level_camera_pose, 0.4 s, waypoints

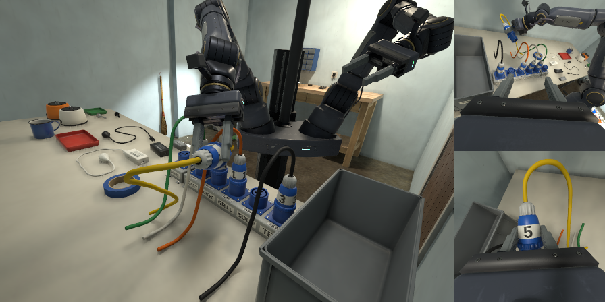R -20 175 368, -2 76 -65, -94 20 26, 46. L 346 29 603, -87 46 -16, -33 -31 89, 66. Camera 432, 2 41 91, 100 -6 0
R495544342498576435406520526046 L586507401413546484467469589066

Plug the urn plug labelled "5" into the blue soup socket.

R505531345517549415403521493036 L565506375416553486464467587066
